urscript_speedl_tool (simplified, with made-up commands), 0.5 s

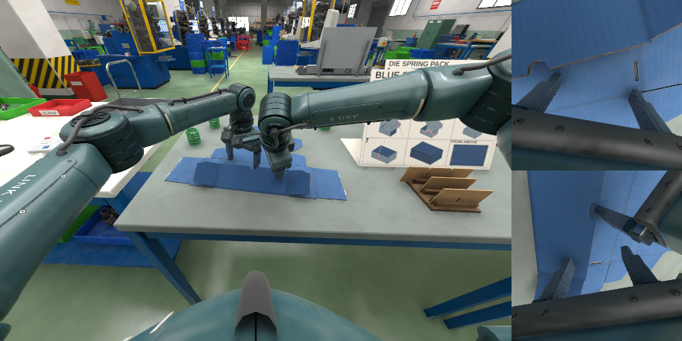R 54 308 397, 8 89 45, -28 -41 87, 69. L -43 349 458, -2 100 -3, -81 0 59, 100. Base. Head 0 40. Camera 364, 0 64 77, 100 0 0

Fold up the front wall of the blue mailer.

right: speedl(in_tool([0.017, -0.002, -0.067, 0.08, 0.12, -0.34]), a=5)
right: rq_move(93)
left: speedl(in_tool([0.000, 0.000, 0.000, 0.00, 0.00, 0.00]), a=5)
left: rq_move(23)
set_base([0.000, 0.000, 0.000])
set_head([0.00, 0.00])
